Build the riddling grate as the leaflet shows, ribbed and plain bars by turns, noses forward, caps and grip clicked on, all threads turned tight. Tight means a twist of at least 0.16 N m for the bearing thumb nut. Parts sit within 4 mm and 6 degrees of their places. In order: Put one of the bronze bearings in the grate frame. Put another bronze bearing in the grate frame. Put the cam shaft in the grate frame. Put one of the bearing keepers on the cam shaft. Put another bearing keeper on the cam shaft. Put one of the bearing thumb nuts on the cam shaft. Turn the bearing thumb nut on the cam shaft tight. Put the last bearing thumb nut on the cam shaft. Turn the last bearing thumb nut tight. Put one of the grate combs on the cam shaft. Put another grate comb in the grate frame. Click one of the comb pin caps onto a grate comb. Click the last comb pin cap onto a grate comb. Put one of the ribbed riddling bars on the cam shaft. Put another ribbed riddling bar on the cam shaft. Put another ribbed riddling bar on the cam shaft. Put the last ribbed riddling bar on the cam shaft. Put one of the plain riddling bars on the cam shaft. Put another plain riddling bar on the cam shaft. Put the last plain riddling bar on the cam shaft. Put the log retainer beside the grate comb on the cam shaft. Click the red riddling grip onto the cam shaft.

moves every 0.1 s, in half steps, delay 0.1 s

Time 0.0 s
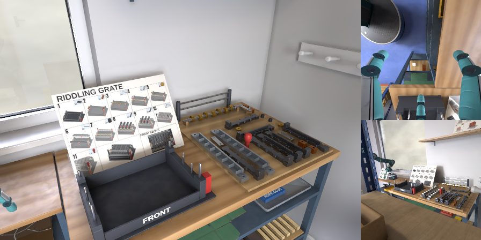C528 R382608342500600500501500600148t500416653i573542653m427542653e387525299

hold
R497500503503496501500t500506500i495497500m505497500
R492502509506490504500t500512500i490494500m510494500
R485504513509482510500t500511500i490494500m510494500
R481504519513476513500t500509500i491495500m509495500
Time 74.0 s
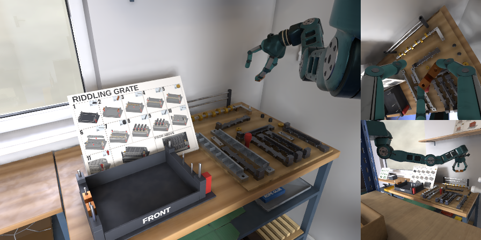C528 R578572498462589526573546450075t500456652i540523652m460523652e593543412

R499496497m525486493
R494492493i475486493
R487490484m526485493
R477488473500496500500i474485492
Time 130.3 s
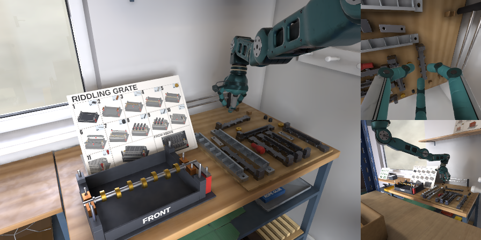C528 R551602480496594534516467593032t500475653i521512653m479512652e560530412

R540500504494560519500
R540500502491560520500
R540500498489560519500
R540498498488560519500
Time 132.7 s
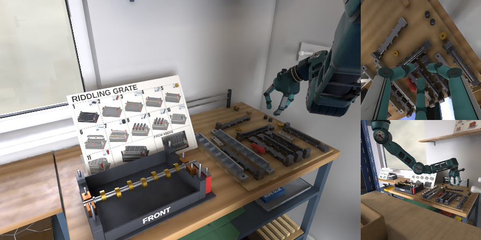C528 R596604472486597520571524433032t500475653i521512653m479512652e590556389

R572544498497544507500
R555552504498528504500
R533548505
R514540502498504499500
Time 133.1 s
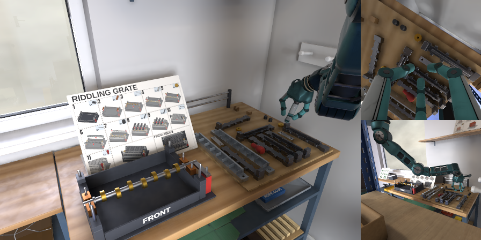C528 R610613472487597521548525416032t500475653i521512653m479512652e594557386

R504522500
R500506500
hold
hold
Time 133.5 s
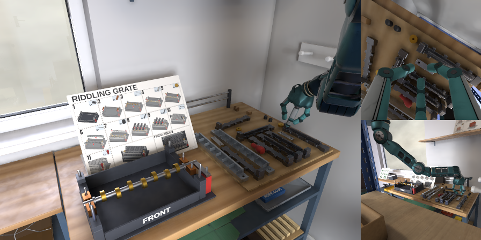C528 R611617472488597521547524415032t500475653i521512653m479512652e595555387

R500502500
R500510500e498510499
R500522500e498524499
R500528500e498532499
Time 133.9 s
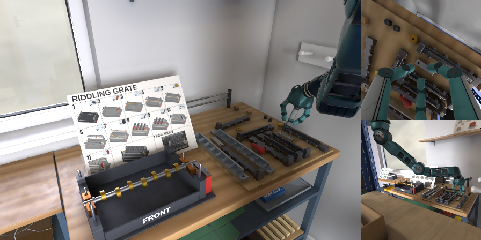C528 R611618472488597521548524415032t500475653i521512653m479512652e595556387

R500522500e500524500
hold
hold
hold
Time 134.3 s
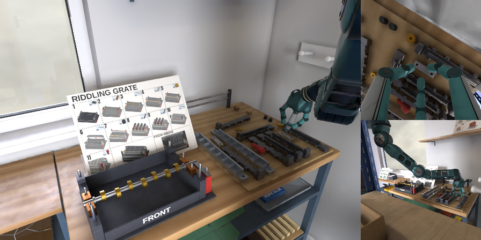C528 R611622472488597521548524415032t500475653i521512653m479512652e595561387

hold
R496508500
R491518501
R489526500
R488530502
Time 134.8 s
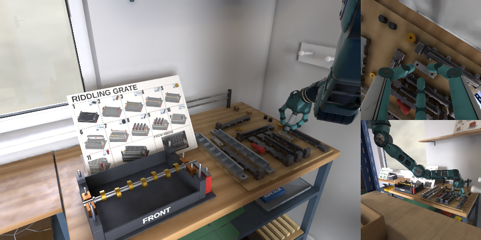C528 R610624472488597521548524415032t500475653i521512653m479512652e595561387

R491532501
R496530500
R500524500
R500514500
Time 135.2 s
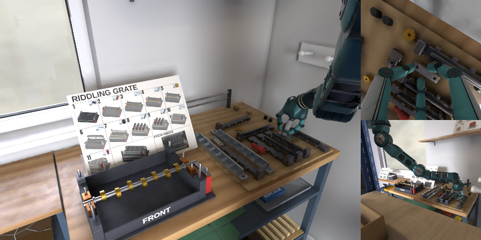C528 R608630472488597521548524415032t500475653i521512653m479512652e595560389

R501510498501500498500
Rm498501501
Ri502501500
Rm497502501
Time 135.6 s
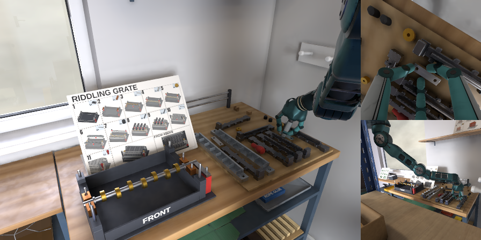C528 R608631472488597521548524415030t500475653i520511652m481511652e595559389

hold
R502506496i503502501
Rm496502502
R501504498
Rt500504500i500500501m499500502
Rt500506500i497498501m503498501
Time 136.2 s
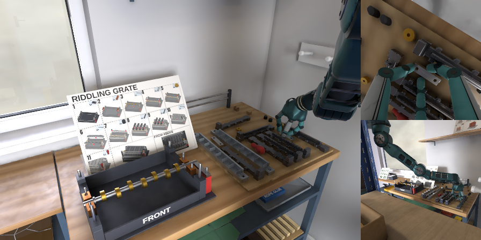C528 R608631472488597521548524415031t500476653i520512652m480511652e595559389

Rt500506500i496498500m504498500
Rt500506500i495497500m506497500
Rt500502499i498499499m503499499
Rt500505497i494497497m506497497
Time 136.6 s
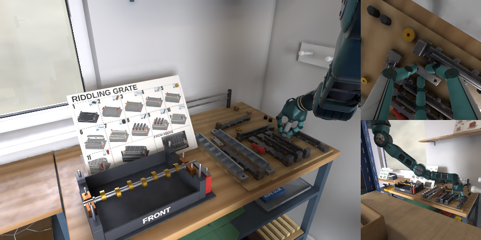C528 R608631472488597521548524415022t500481653i518510653m484510653e595559389

R502504496t500507496i491495495m508495495
hold
Ri492495496
Rm506496497
hold
R503502499
R503492499
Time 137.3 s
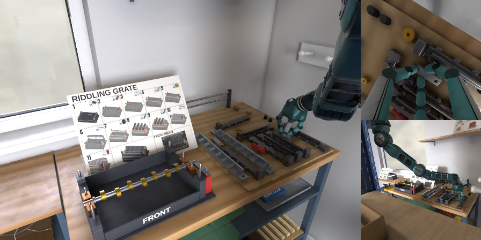C528 R608631472488597521548524415020t500482652i517510652m485509652e595559389

R501480498
R493462497t500504498i493496497
R481450494t500501500m506497497
R457448488500494500500i494497497
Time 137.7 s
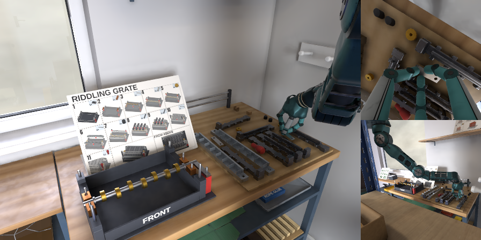C528 R607626472489597521548524415014t500488650i514508651m486508651e594561387

R461468490
R478488495
hold
hold
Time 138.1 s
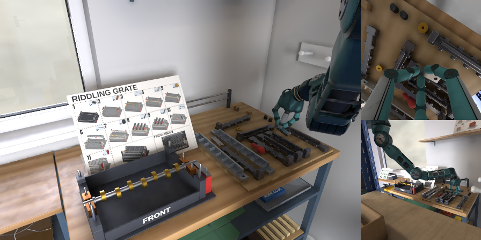C528 R601621470488597521550524417014t500488650i514508651m486508651e589566383

R504500502
R506500501
R508502501500502500500
R510506502
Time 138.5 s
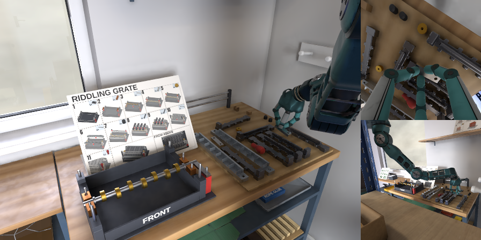C528 R602621470488597521550524417013t500488650i514508651m486508651e590566384

R515508504500502500500
R519508506500504500500
R520510504
R518512503501502498500
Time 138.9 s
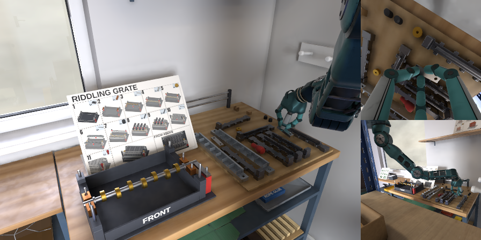C528 R605623471488597521548524415013t500488650i514508651m486508651e592564385

R517514505501502498500
R517516505500504500500
R512518503
R504520500
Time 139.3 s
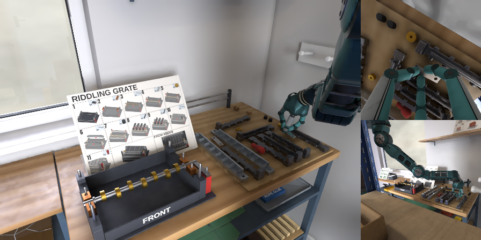C528 R609626472489597521546524415013t500488650i514508651m486508651e594561387

R502516501
R500514500
R500512500
R498508499
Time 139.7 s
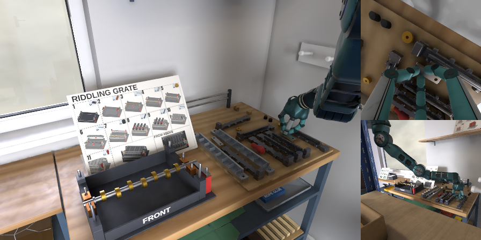C528 R609630472489597521546524414013t500488650i514508651m486508651e595560388

hold
R498502499
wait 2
R500500500i495497498
Rt500497501i498499499m502499499
Rt500492502i503502501m497502501
Rt500490502i505503501m494503501
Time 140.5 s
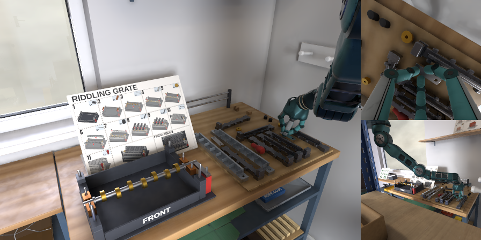C528 R609630472489597521546524415014t500487650i514508651m486508651e595559389

Ri506503501m493504501
Rt500496501m496503501
hold
Ri504502501
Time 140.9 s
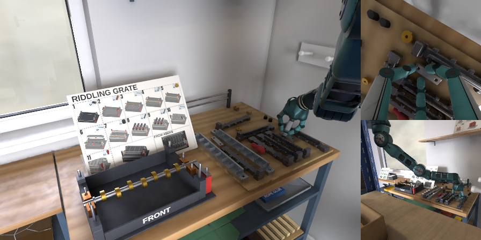C528 R609630472489597521546524415027t500478652i518510652m480511652e595559389

Rt500497500i506504501m498501500
R503504499i507504502
R503506497t500497500i508504502m497502500
R505506498t500497500i509505501m497502500
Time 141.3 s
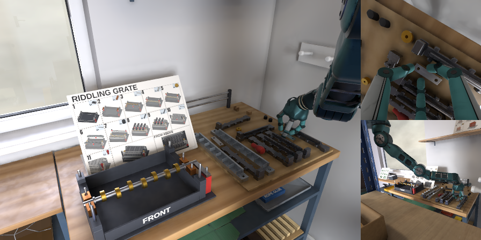C528 R609631472489597521546524415033t500475653i521512652m479512653e595559389

R505506498t500497500i508505501m496502500
R504504500t500496500i509505500m494504500
R506504502
R506502502t500495500i508505500m490506501
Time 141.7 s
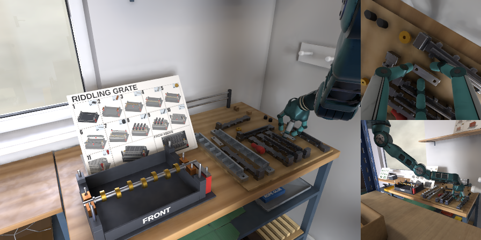C528 R610631472489597521546524415042t500471653i528516653m477513652e596559389

R504502502m491505501
R504502502t500495500i508504500m489506501
R506502502m489506501
R506502501t500495500i508504500m487507501
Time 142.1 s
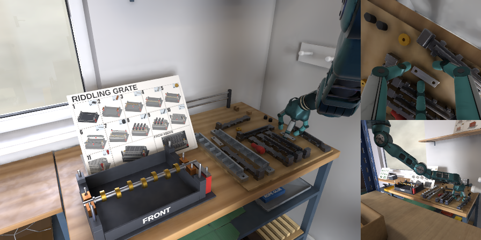C528 R611631473489597521546524414054t500466653i533519652m471517652e597557390

R504504500
R503504499i505503500m490506501
hold
Ri502501500m494503500
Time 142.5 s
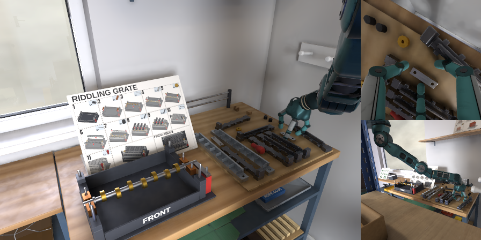C528 R612631473489597521546524415065t500462653i537521652m464521652e598555392

hold
Ri501500500m496502500
Rm497502501
R500500500i500500501m498501501
R500492500i499500500m499501501
R500476500t500504500i498499501m501499501
R498452499501498498500t500505500i496497500m504498500
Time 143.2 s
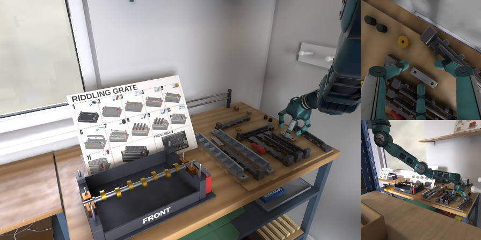C528 R612630473489597521546524414066t500462653i536521653m462522653e598555392

R496428498502492496500t500505500i496497500m505497500
R492408499502480494500t500505500i495497500m505497500
R487396501502470490500t500505500i495497500m505497500
R476392501503462488500t500505500i495497500m505497500
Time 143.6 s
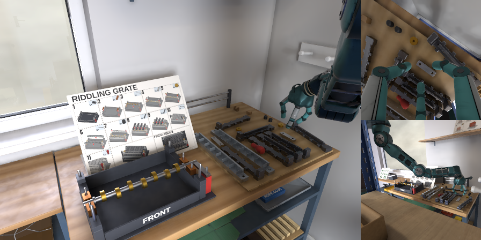C528 R611614473490597522555523420054t500468653i531518653m467519653e596560388

R463392499504458486500t500505500i495497500m505497500
R447398497506456487500t500505500i495497500m505497500
R433408495506456487500t500505500i495497500m505497500
R417422495507456488500t500505500i495497500m505497500
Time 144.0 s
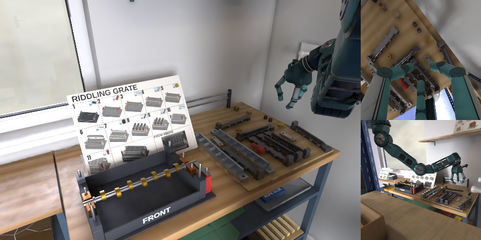C528 R603593472494597523578519440041t500474653i525515653m473516653e594558390

R405436494509456489500t500505500i495497500m505497500
R397454493508456491500t500505500i495497500m505497500
R390470492510456491500t500505500i495497500m506497500
R386486492510458491500t500505500i495497500m506497500
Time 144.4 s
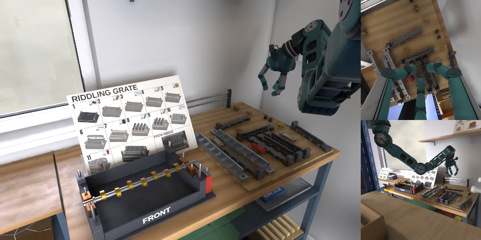C528 R583580471494596528594515468028t500481653i520511653m479512653e587558393

R384496492512458492500t500505500i495497500m506497500
R384498492513456495500t500505500i495497500m506497500
R387502491513456495500t500505500i495497500m506497500
R390504492512458497500t500505500i495497499m506497499
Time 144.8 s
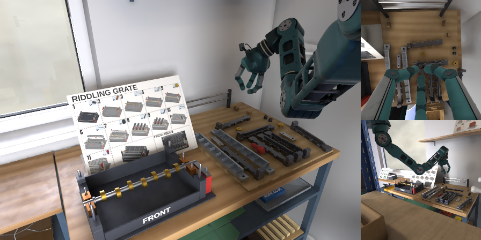C528 R559579469490593534599511499015t500487653i514508653m485509653e576561393

R395506492512464497500t500505500i494497499m506497499
R409508494509472499500t500505500i495497500m506497500
R424510494506482501500t500505500i496498500m505497500
R446514494i496497500m505497500
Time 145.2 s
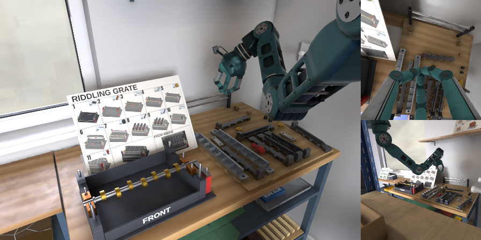C528 R539581468484591538597507523002t500492653i509505653m491505653e567562393

R465516496t500503498i497498498m504498498
R485508500500500500500t500506497i494496497m507496496
R496502500
hold
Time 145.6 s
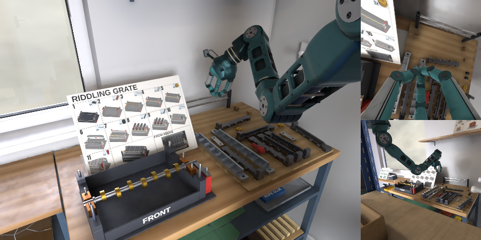C528 R532583468483591539596507525000t500493653i507504653m493504653e563563392

hold
R502502501
R502508501e502508501
R500520500e502520501
R500534500e500534500
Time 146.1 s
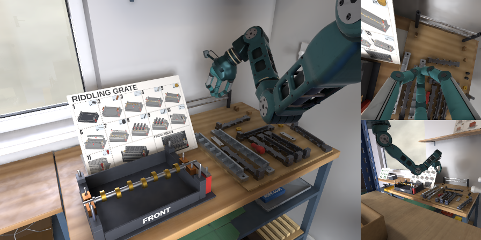C528 R532584468483591539596507525000t500493653i507504653m493504653e563563392

R500544500m506497497e501542498
R500554500e502548496
R500554500m505497497e502548496
R500548500t500505497e501546498
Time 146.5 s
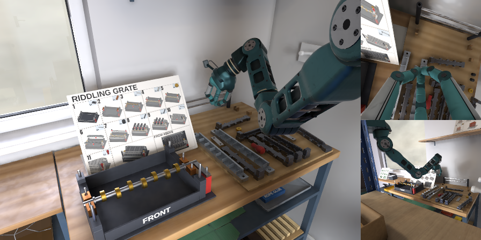C528 R532594468483591538596507525000t500493653i507504653m493504653e563572391

R500542500e500542500
R500538500e500542500
R500540500e500542500
R500542500e500542500
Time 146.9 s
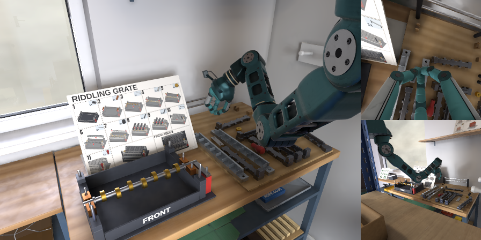C528 R532603468483591539596507525000t500493653i507504653m493504653e563581391

R500542500i495497497e500542500
R500542500e500542500
R500540500e500542500
R500542500t500504498e500542500
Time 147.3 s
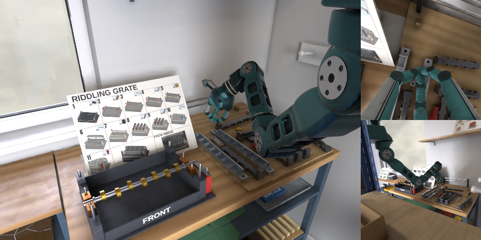C528 R532612468483591539596507525000t500493653i507504653m493504653e563590391

R500540500e500542500
R500540500m504497497e500542500
R500536500e501540503
R500526500e500534504
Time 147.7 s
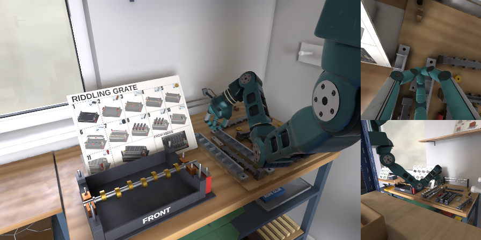C528 R532620468483591539596507525000t500493653i507504653m493504653e563598391

R500512500i496498497e500520504
hold
hold
hold
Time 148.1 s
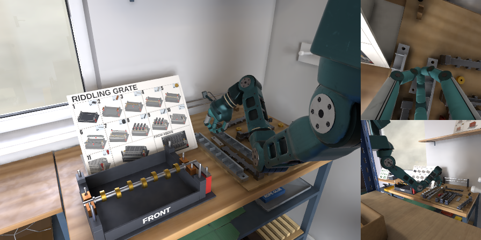C528 R532623468483591539596507525000t500493653i507504652m493504653e563603392

hold
R501508498
R499516497500498500500
R499522497
R499526497
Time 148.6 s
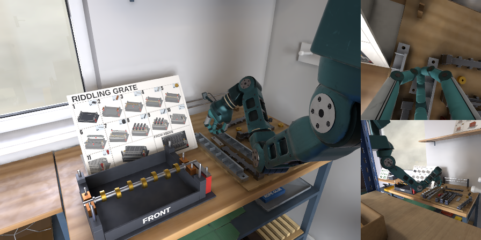C528 R532624467483591538596507526000t500493653i507504652m493504653e563603391

R499526497
R500524500
R500518500m504498498
R500512500t500503498
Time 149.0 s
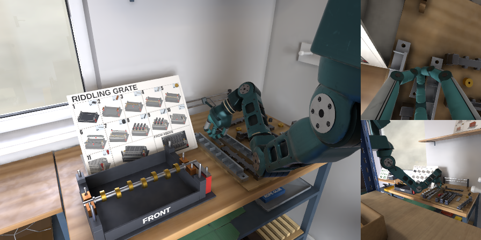C528 R532629467483591538596507526000t500493653i507504652m493504653e563605389

hold
R500510500
Rm502499499
hold
Rt500503498
R496508505
